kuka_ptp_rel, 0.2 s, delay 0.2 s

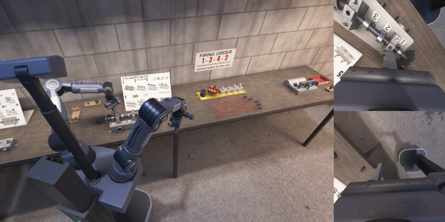R joints 29 11 9 105 -24 60 -100, 380 -388 185, 0 0 -100, -100 -1 0, 40. L joints 25 50 61 100 -62 78 -56, 457 119 146, 0 0 -100, -91 41 0, 0. Torso joints 574. Base. Camera -348 -550 1037, 70 22 -68, 28 -96 -2

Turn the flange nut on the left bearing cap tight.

R: PTP_REL {A1 0.03, A2 -0.09, A3 -0.01, A4 0.16, A5 0.00, A6 -0.11, A7 -0.02}
L: PTP_REL {A1 -3.17, A2 1.49, A3 -0.39, A4 -0.93, A5 -0.36, A6 0.41, A7 2.51}
